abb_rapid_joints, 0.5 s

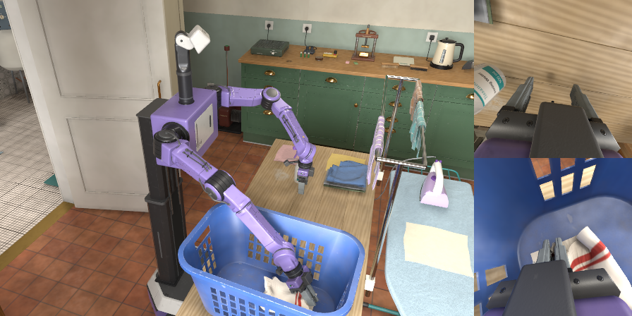R joints 82 24 20 37 -36 -12 23, 716 -446 825, 60 -16 -79, -26 -97 0, 12. L joints 88 29 63 76 -64 -73 65, 564 172 875, 1 0 -100, -2 -100 0, 76. Torso joints 841. Base. Camera 761 -1435 2032, -27 80 -53, 95 31 -1
T_ROB_R: MoveAbsJ [82.3,23.8,19.8,37.1,-36.3,-11.7,22.9], vmax, fine, tool0;
T_ROB_R: g_MoveTo 11.9;
T_ROB_L: MoveAbsJ [88.4,29.4,62.8,76.4,-64.3,-73.4,65.5], vmax, fine, tool0;
T_ROB_L: g_MoveTo 75.8;
Set_torso [840.9];
Set_base [0.0,0.0,0.0];

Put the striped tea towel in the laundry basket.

T_ROB_R: MoveAbsJ [81.8,23.6,20.6,35.9,-36.0,-12.6,22.6], vmax, fine, tool0;
T_ROB_R: g_MoveTo 34.9;
T_ROB_L: MoveAbsJ [88.3,29.3,62.9,76.2,-64.2,-73.4,65.4], vmax, fine, tool0;
